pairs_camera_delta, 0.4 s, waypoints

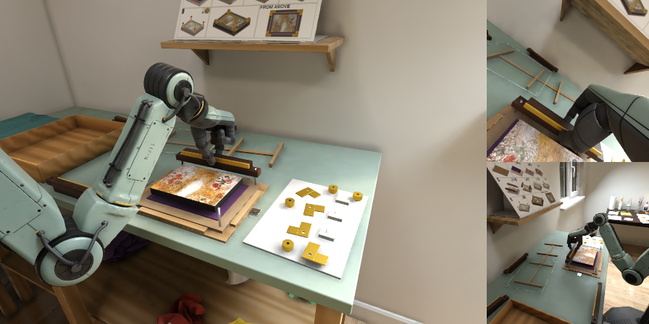R -73 -18 764, 9 83 55, 47 -52 71, 6, tips 19 39 148, 21 74 149, 8 54 76, -14 52 68. Base. Camera 411, -3 -89 -46

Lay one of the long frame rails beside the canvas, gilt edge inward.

position x=+0 y=+8 z=+4 grip=-6 thumb thumb_x=+2 thumb_y=+17 thumb_z=-5 index index_x=+3 index_y=-17 index_z=-6 middle middle_x=+0 middle_y=-1 middle_z=+1 ring ring_x=+0 ring_y=+0 ring_z=+0
